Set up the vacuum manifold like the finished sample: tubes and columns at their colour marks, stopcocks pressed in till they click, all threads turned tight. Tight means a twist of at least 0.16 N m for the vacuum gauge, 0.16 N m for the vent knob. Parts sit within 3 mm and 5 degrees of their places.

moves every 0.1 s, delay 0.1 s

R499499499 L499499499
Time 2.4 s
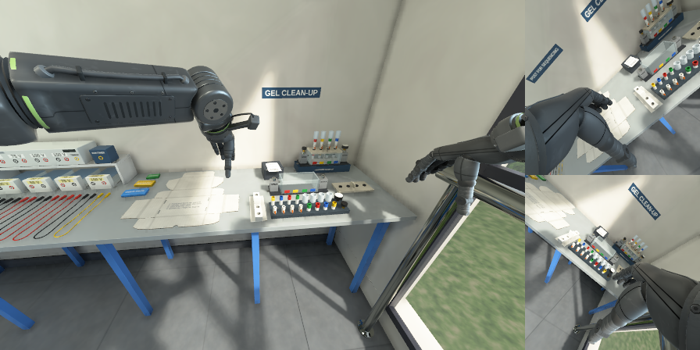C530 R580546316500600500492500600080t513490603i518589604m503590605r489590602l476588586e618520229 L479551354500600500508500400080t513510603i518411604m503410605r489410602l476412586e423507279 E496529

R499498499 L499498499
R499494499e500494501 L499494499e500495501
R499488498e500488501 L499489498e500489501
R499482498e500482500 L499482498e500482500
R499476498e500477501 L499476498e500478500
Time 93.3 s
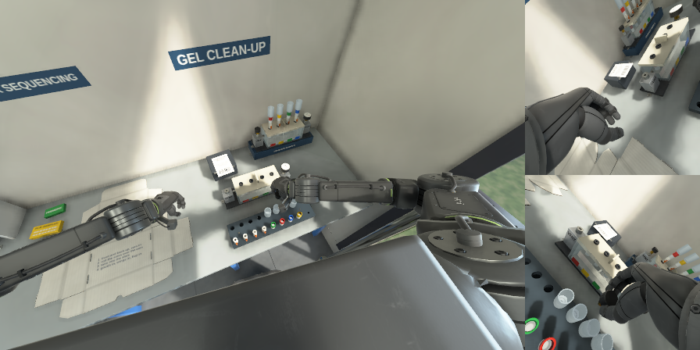C556 R510649329499600501445499584021t513522605i520556605m505556605r492534549l482534544e596589295 L431637307500600500494500400012t512473605i520448605m506449605r492466555l482467550e376572235 E486556

R434493513501494501500e445517528
R434493512501494501500e443512527
R435492512501494501500
R436493512501494501500r499501499l500501499
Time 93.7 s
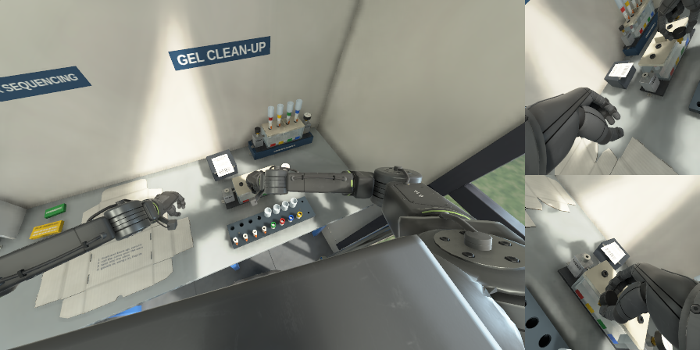C556 R490648333499600501440498580021t513522605i520556605m505556605r492535548l482535544e582594303 L431637307500600500494500400012t512473605i520448605m506449605r492466555l482467550e376572235 E486556

R438494512501494501500
R443496511501495501500
R456501508
R470507505501498500500
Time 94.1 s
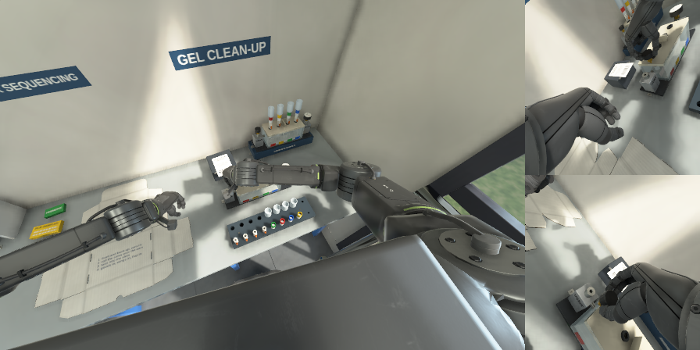C556 R469646337498600502435498576021t513522605i520556605m505556605r491535547l482536543e563596308 L431637307500600500494500400012t512473605i520448605m506449605r492466555l482467550e376572235 E486556

R485510503
R495510501
R500507500500500501500
hold
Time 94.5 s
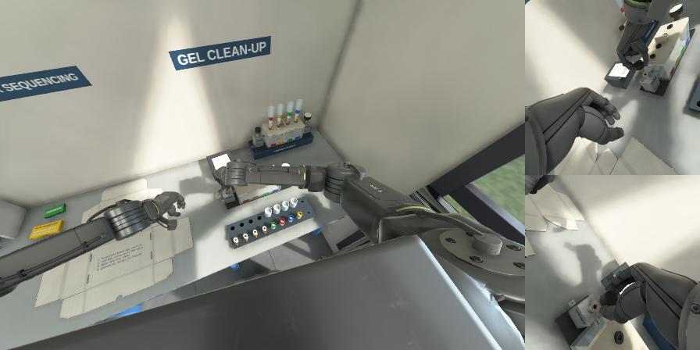C556 R463650339498600502434497575021t513522605i520556605m505556605r491535547l482536543e554597308 L431637307500600500494500400012t512473605i520448605m506449605r492466555l482467550e376572235 E486556

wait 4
R502499499
hold
hold
R502501498501500500500
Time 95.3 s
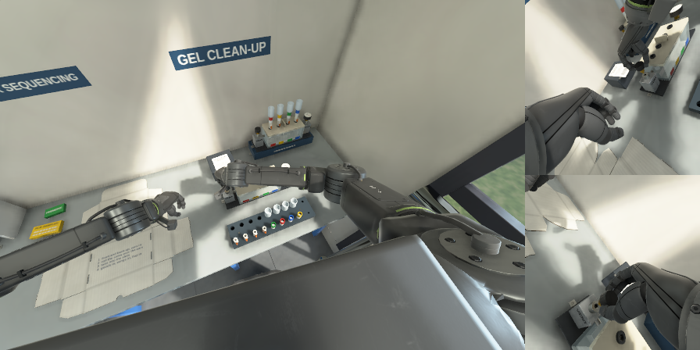C556 R463650339498600502434497575021t513522605i520556605m505556605r491535547l482536543e554598308 L431637307500600500494500400012t512473605i520448605m506449605r492466555l482467550e376572235 E486556

R502502497502500499500
R502504497
R502505498502500499500
R502506499
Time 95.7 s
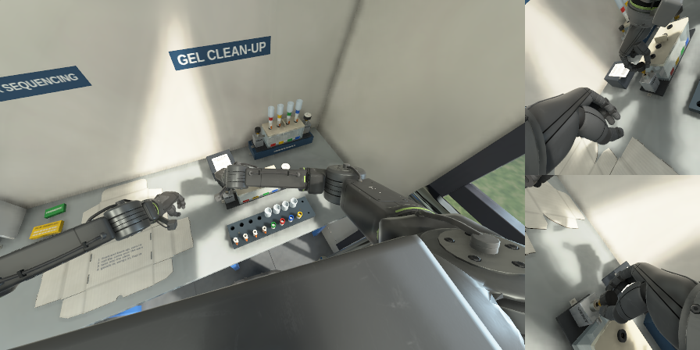C556 R463651338499600504434496575021t513522605i520556605m505556605r491535547l482536543e554598308 L431637307500600500494500400012t512473605i520448605m506449605r492466555l482467550e376572235 E486556

R501506499
R501506499e498499501
R501506499
R501504499
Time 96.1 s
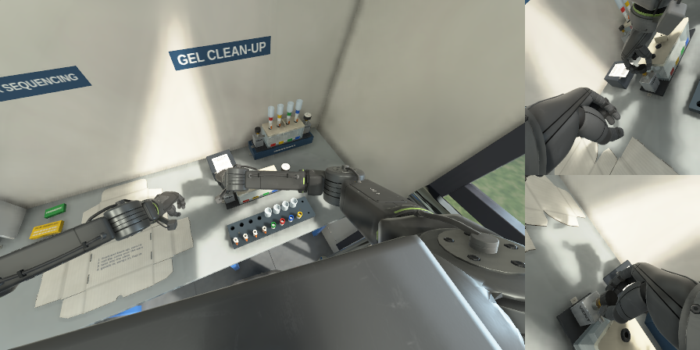C556 R463653338499600504434496575021t513522605i520556605m505556605r491535547l482536543e554599307 L431637307500600500494500400012t512473605i520448605m506449605r492466555l482467550e376572235 E486556

Rt500511497m500492497r500501500
R502498499
hold
hold
hold
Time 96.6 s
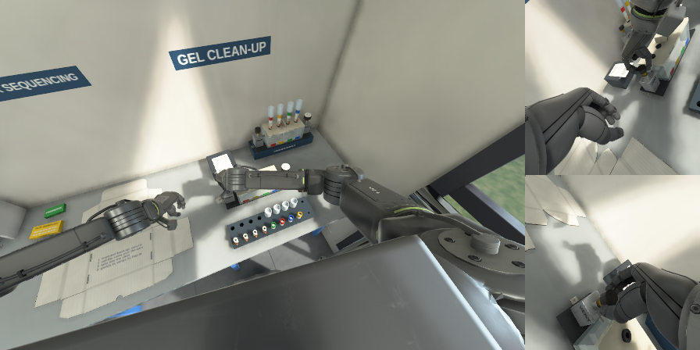C556 R463654338499600504434496575021t513523604i520557605m505557606r491536547l482536543e554598307 L431638307501600500494500400012t512473605i520448605m506449605r492466555l482467550e376572234 E486556

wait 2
R501498498t500505499i500496499m500496498 Lt500505500i500495500m500495500
Rt499500500i500499500m500499500 Lt500510500i500490500m500489500
Rt500499500i500501500m500501500 Lt501511500i500489500m500488500
R502496498t500498500i500502500m500501500 L503498500499499500500m500492500
R504484500t500498500i500502500m500502500 L507496505496493500500
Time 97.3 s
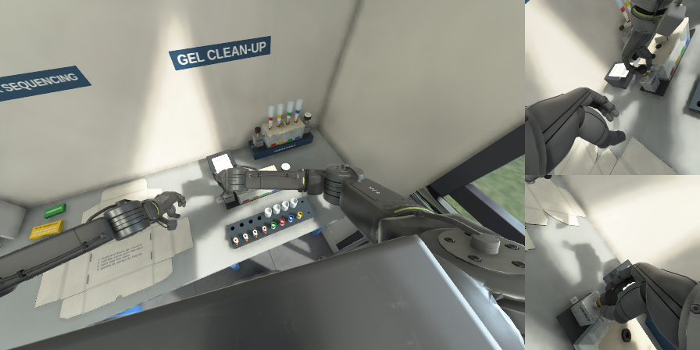C556 R463654338499600504434496575023t513522604i521558606m505558606r491536547l482536543e554598307 L431637307500600500494500400028t512481605i520440605m506440605r492466555l482467550e376572234 E486556

R508472502499498499500t500497500i500502500m500502500 L512493512492485500500
R516472506497487496500t500492500i499508500m500508499r500498502l500498502 L518497518488475499500
R523481509494474493500t500489500i499510500m500510499r500498503l500499502 L522502522484467498500e525519555
R527490511492465491500r500498505l500499503 L524507524483462496500e528508562
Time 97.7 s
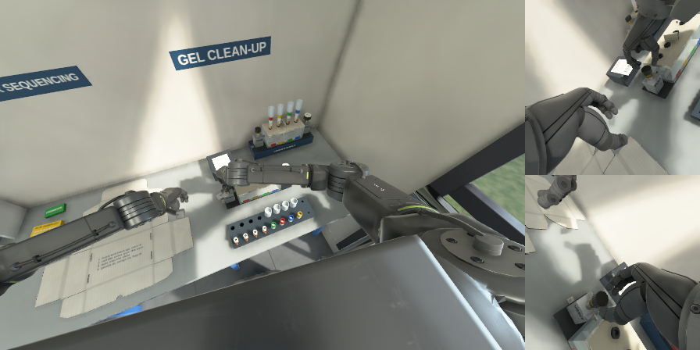C556 R466647339501600503431498572031t513518604i521562606m506562606r491536547l482535543e557595310 L434636311502600492509492401035t513485605i520437605m506436605r492466555l482467550e379576243 E486556

R529494512492462490500r500499504l500499502 L524509525484460495500e528488567
R529496512493461489500l501498503 L523509524487459494500e528475565
R529497512495461489500r500500502l501499503 L522508523490458494500e530473558
R530497511497461489500r500500502l501499502 L522508523494457495500e532477550
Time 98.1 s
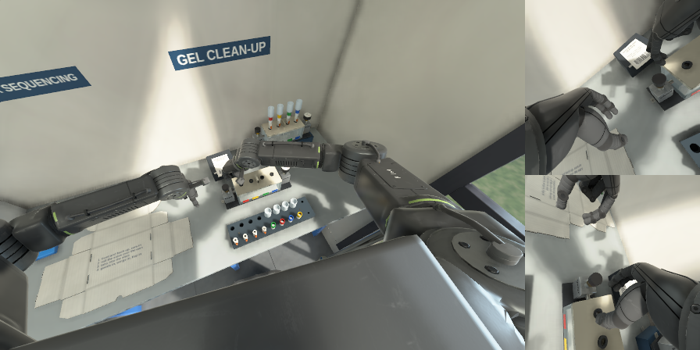C556 R475645342513599498408513536047t513510604i520570606m506570605r491533552l482533546e562583316 L443640318516596476551472419035t513485605i520437605m506436605r492466555l482467550e388575264 E486556

R530497510498460490500 L523508523497456497500e536483545
R530498510499460490500r500500502l500500502 L524509523499456499500e540486542
R531499510500460491500l500500501 L525509523500456501500e545488540
R531498510502459493500 L526509522501456504500e550486538
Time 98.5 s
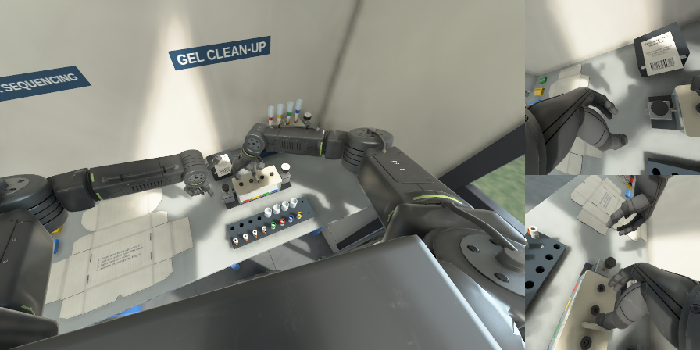C556 R487644347526596506405527485048t513509604i520570606m506570605r491533555l482532549e562577319 L452643328532593485585464462035t513485605i520437605m506436605r492466555l482467550e404567283 E486556

R532498509502459494500l500500501 L526509521502457506500e554488535
R532498510502459496500 L524509519501464507500e554492529
R533498510502459497500e502489504 L520509517501472506500e548498521
R533499510501459498500e502481506 L513506511501483504500e532501512
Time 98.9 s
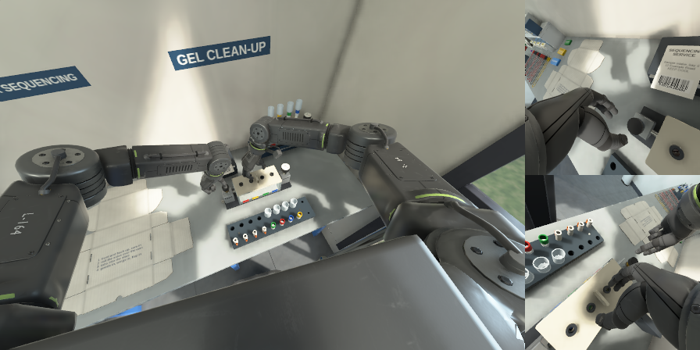C556 R498643351526594521425533443048t513509604i520570606m506570605r491533556l482532550e563574320 L460647335529596501595471506035t513485605i520437605m506436605r492466555l482467550e421564294 E486556

R533498510500459499500e501475507 Le516502505
R532498510499459500500e499474507 L501501500500498500500
R532498511498459500500e497475506
R533498511498459500500e495477506
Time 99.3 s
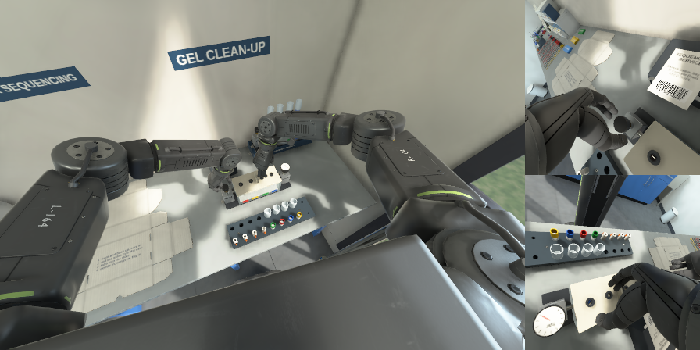C556 R509643355513594531461534414048t513509604i520570606m506570605r491533556l482532550e564565322 L463649338527596504595473516035t513485605i520437605m506436605r492466555l482467550e425564295 E486556

R533499512497459500500e491480506
R533501512496459500500e489485505
R531504511495461499500e488492503
R526510509496470499500e491501500
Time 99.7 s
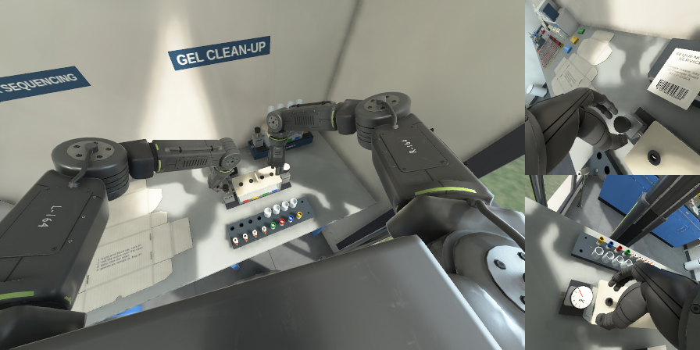C556 R520644360497595530506530405048t513509604i520570606m506570605r491533556l482532550e562559323 L463648338527596504595473516035t513485605i520437605m506436605r492466555l482467550e425564295 E486556

R519514506498481499500e492510500
R510512503e494509499
R505506500
R501502499
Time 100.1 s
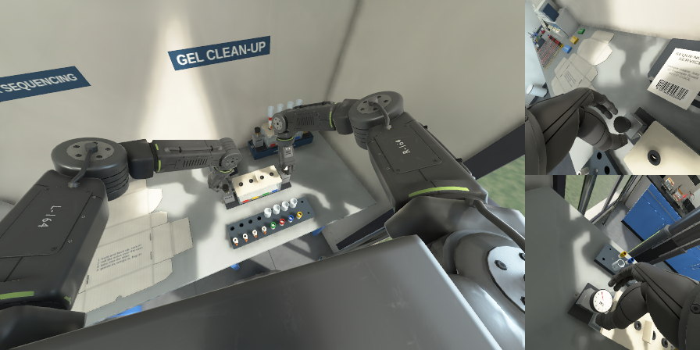C557 R526648362492596526527527408048t513509604i520570606m506570605r491533556l482532550e561561323 L463648338527596504595473516035t513485605i520437605m506436605r492466555l482467550e425564295 E486556

R500500498
hold
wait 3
R498499498 L499499498
L498499498
